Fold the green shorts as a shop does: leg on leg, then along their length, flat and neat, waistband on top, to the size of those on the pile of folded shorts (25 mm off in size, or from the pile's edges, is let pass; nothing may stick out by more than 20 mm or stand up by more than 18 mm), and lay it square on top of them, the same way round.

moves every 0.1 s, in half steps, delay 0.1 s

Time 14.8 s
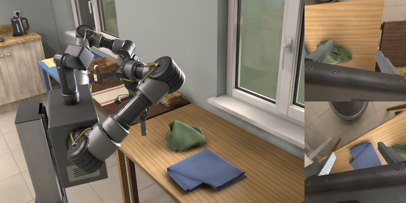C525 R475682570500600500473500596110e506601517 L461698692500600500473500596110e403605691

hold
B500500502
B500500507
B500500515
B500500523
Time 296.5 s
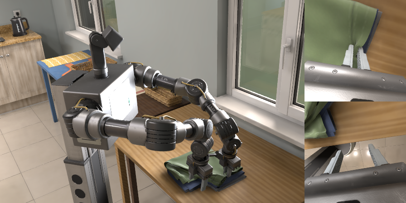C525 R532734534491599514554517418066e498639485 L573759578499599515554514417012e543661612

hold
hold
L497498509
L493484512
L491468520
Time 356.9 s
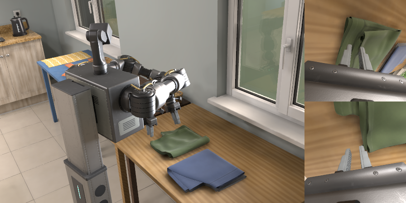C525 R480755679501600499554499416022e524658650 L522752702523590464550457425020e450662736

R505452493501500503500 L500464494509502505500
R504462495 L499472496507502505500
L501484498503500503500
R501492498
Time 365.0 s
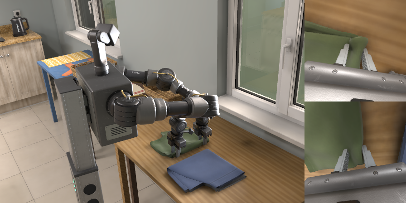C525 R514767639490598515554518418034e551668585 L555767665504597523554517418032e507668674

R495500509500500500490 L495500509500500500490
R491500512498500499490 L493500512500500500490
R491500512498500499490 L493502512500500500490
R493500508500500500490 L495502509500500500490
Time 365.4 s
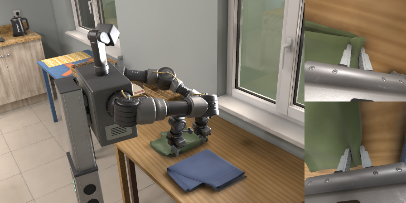C525 R512767641491598515554517418017e550668588 L554766667504597523554518418015e507667677

R497502503500500500492 L496502505500500500493
R500504500500500500492 L499504502500500500494
R501506498500500500494 L502504501499500502495
R501506498499500502494
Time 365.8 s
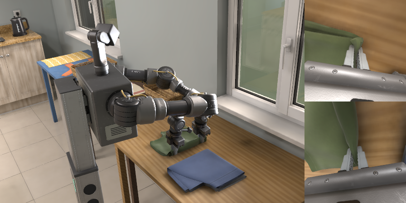C525 R512766642491598515554518418012e550668588 L554766667504597523554518418008e507667678

R499506497499500502494
hold
hold
R498498499498500499500 L499496502
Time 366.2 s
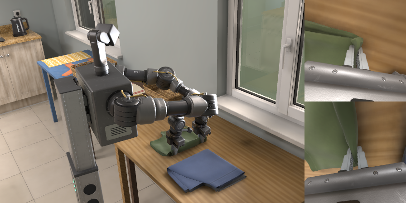C525 R512766642490598515554518418012e550668587 L554766667503597523554518418008e507667677

R497488501 L499488504499500497500
R496476505 L497474508
R493462506496500499500 L497460509
R492448510 L494448511498500499500
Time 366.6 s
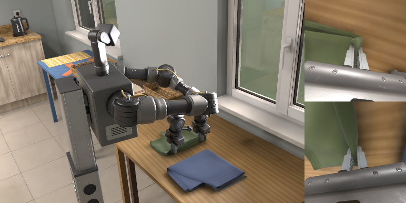C525 R512763642491599515554517418011e550666588 L554763668504597523554517417008e507665680

R490442509 L492440510496500499500
R492438510496500499500 L492438510
R492436510e494442521 L494434511496500499500
R492434510496500499500e497460514 L494432511496500499500e495440530
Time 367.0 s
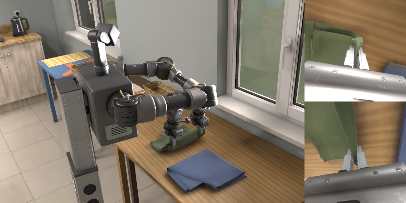C525 R510752644492599513554515417011e550658591 L552751670505598521554515417008e507656688

R493432508494500498500e491440518 L495430509496498499500e495428526
R493432508494500498500e488434521 L493432508496498499500e491430524
R491432507495498496500 L493432508495500496500
R491432507495500496500 L494430511495500496500
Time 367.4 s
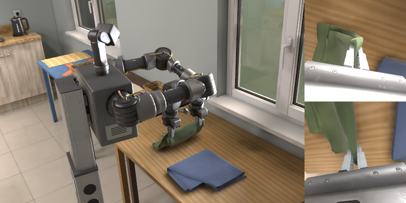C525 R509737646494599510554511417011e548644596 L551737672507598518554511417008e505641695

R493432508494500498500 L495430507494500498500e484440526
R494432504494500498500 L496430505494500498500e483432517
R496432501494500498500 L497430503494500498500e481436517
R496432499495500496500 L497430501495500496500e480446518
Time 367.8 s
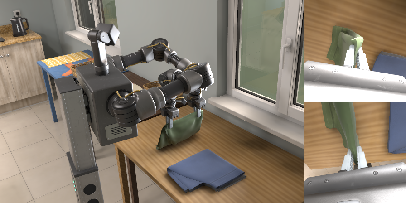C525 R508724647496600506554507416011e545633598 L550724673509599514555507416008e502630700

R498432499492500497500 L498430499493500495500
R499434497492500497500e477424500 L499430496493500495500
R500434494494500498500e475418493 L500432494493500495500
R502432488495500496500 L502430490493500495500
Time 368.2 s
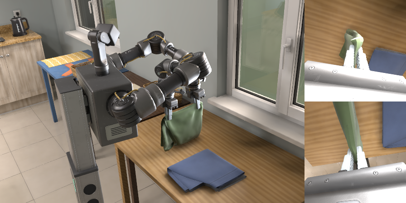C525 R508711647499600502554503416011e541619598 L550710673512599510555502416008e498621703

R502432484 L503430486493500495500
R502434482494500498500 L504434484492500497500e482452498
R504438482494500498500 L504438484494500498500e480446491
R504444484494500498500e479444482 L504444484495500496500e483454489
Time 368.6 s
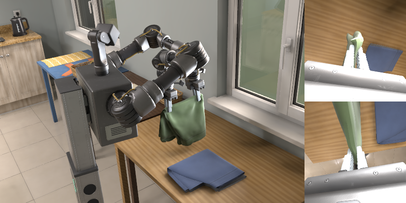C525 R508699644500600500555500416011e539611595 L550699670515599506555497416008e495615704

R501452485496500499500e475442480 L503452486495500496500e485468494
R502464488e478454484 L502464488
R502474490498500499500 L503474492496500499500
L502486494
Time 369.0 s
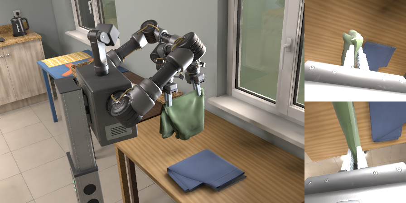C525 R509690641502600498554497416011e534599590 L551690667517599503554494416008e492607702

hold
R500500500
hold
L500498500
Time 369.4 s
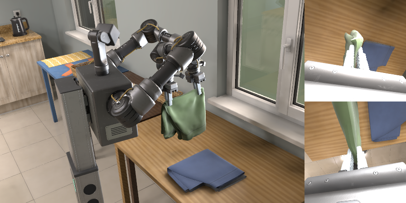C525 R509690641502600497555497416011e534599590 L551689667517599503554493416008e492606702

hold
hold
hold
hold
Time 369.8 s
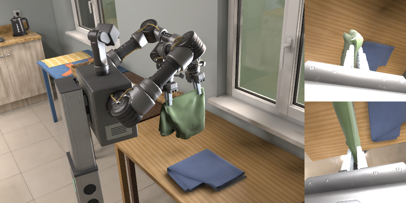C525 R509690641502600497555497416011e534599590 L551689667517599503554493416008e492606702

hold
hold
hold
hold
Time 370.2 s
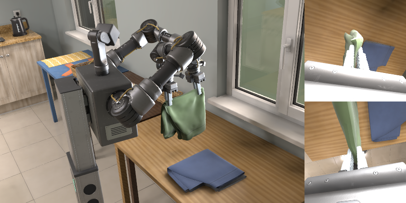C525 R509690641502600497555497416011e534599590 L551689667517599503554493416008e492606702

hold
hold
hold
hold
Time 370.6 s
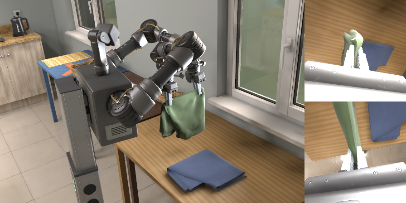C525 R509690641502600497555497416011e534599590 L551689667517599503554493416008e492606702

hold
hold
hold
hold
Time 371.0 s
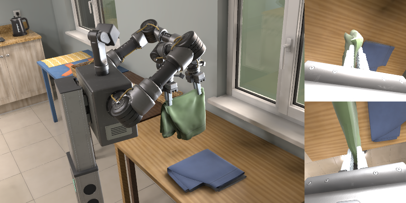C525 R509690641502600497555497416011e534599590 L551689667517599503554493416008e492606702

hold
hold
hold
hold
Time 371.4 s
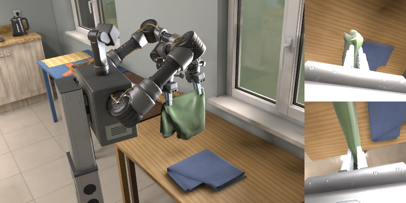C525 R509690641502600497555497416011e534599590 L551689667517599503554493416008e492606702

hold
hold
hold
hold
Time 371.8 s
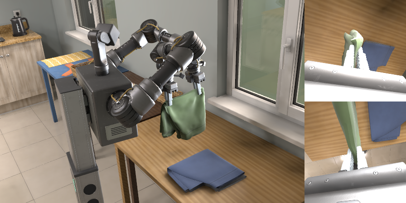C525 R509690641502600497555497416011e534599590 L551689667517599503554493416008e492606702

hold
hold
hold
hold
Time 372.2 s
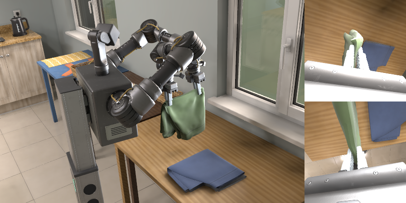C525 R509690641502600497555497416011e534599590 L551689667517599503554493416008e492606702

hold
hold
hold
hold
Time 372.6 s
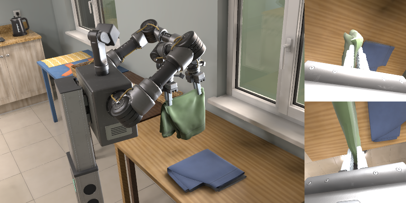C525 R509690641502600497555497416011e534599590 L551689667517599503554493416008e492606702

hold
hold
hold
hold
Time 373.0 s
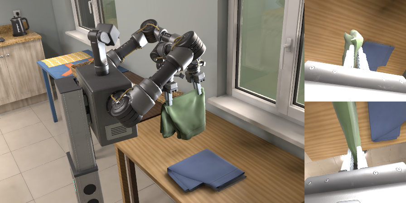C525 R509690641502600497555497416011e534599590 L551689667517599503554493416008e492606702

hold
hold
hold
hold
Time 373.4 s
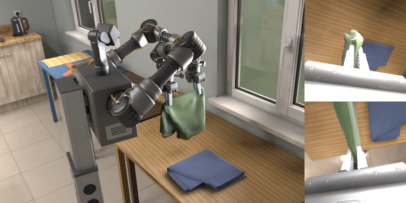C525 R509690641502600497555497416011e534599590 L551689667517599503554493416008e492606702

hold
hold
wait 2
B500500494
B500500482
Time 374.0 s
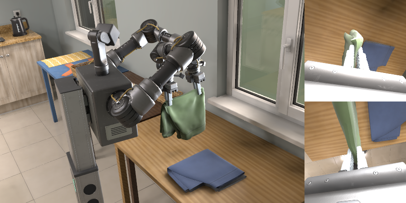C525 R509690641502600497554497416011e534599590 L551689667517599503554493416008e492606702

R499498497 B500500466
R502498494500500500500 L502498494 B500500451
L503498492 B500500439
B500500431
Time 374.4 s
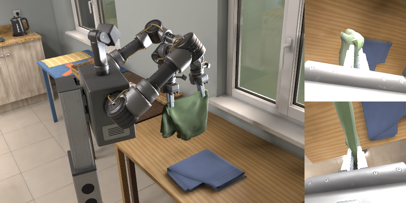C525 R512690634502600497547497412011e532599580 L556689656517599501547493412008e501606696

B500500428
R496498499 L498498499 B500500429
B500500435
B500500444
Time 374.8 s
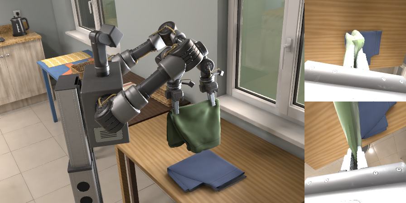C525 R517690612501600497525497403011e523599553 L565689623517599497525493404008e522606673

B500500457
R499500502 B500500472
L500500506
R500500506
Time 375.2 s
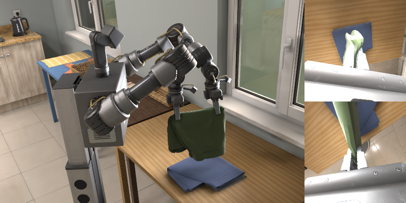C525 R517690601500600497515497401011e519599545 L566689607516599496515493401008e527606664

L500498506
hold
hold
hold
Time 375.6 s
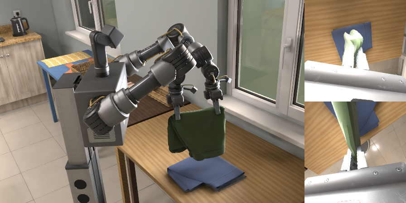C525 R517690602500600497514497401011e519599545 L567689608516599495515493401008e528606664

hold
hold
L499500502
hold
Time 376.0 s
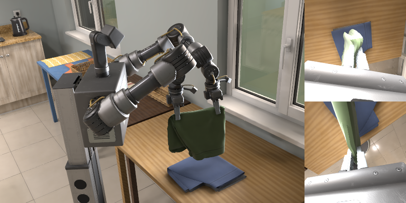C525 R517690602500600497514497401011e519599545 L566689608516599495515493401008e528606664

hold
hold
hold
hold
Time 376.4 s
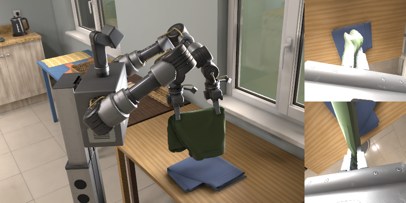C525 R517690601500600497514497401011e519599545 L566689608516599495515493401008e528607664

hold
hold
hold
hold
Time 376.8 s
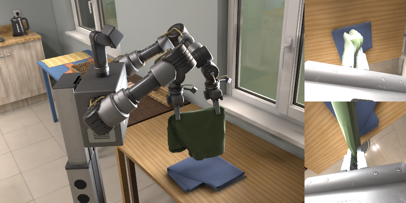C525 R517690602500600497514497401011e519599545 L566689608516599495515493401008e528607664

hold
hold
hold
hold
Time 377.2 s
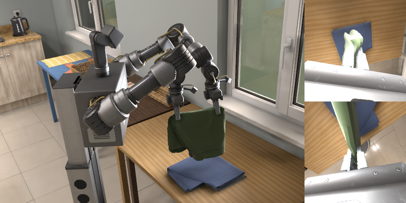C525 R517690601500600497514497401011e519599545 L566689608516599495515493401008e528607664

hold
hold
hold
hold
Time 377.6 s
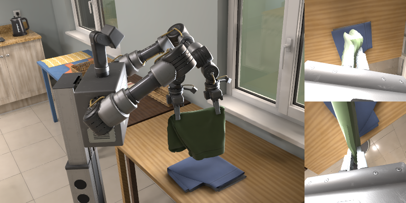C525 R517690601500600497514497401011e519599545 L566689608516599495515493401008e528607664

hold
hold
hold
hold
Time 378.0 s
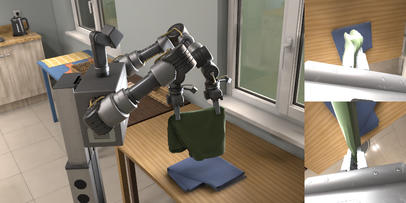C525 R517690601500600497514497401011e519599545 L566689608516599495515493401008e528607664

hold
hold
hold
hold
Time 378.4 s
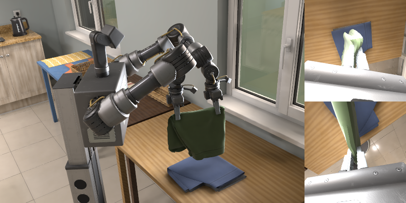C525 R517690601500600497514497401011e519599545 L566689608516599495515493401008e528607664

hold
hold
hold
R502498494 L501498496498500499500
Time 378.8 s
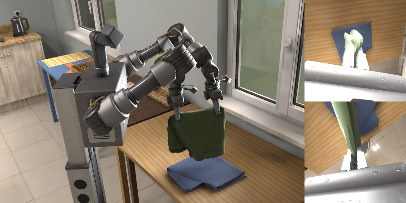C525 R517690601500600497514497401011e519599545 L566689608516599495515493401008e528607664

R506498489500498500500 L505498491496498499500
R511498481500496500500 L512498485494496498500
R514500473498496499500 L516498480494496498500
R519500465498496499500 L520500475492496499500
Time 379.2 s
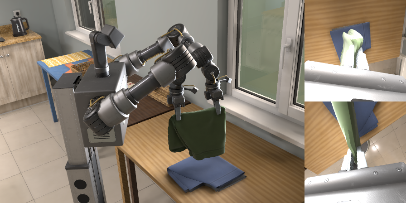C525 R519690599501600497516497401011e519599542 L568689606517598493516490402008e528607664

R521500459498494499500 L521500472490494498500
R525498454498492499500 L524500468489492496500
R528498453498492499500 L526498465487492495500
R529498449498492499500 L528498464487492495500
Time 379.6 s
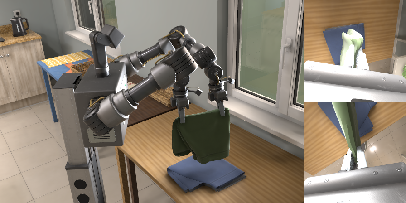C525 R524690591501600495520495402011e519599535 L572689600519597488520484403008e529610661

R530498447497492501500 L528498464484492496500
R530500447497490501500 L529498462484492496500
R532500448498492499500 L529498462484492496500
R532500448498492499500 L529498462487490495500
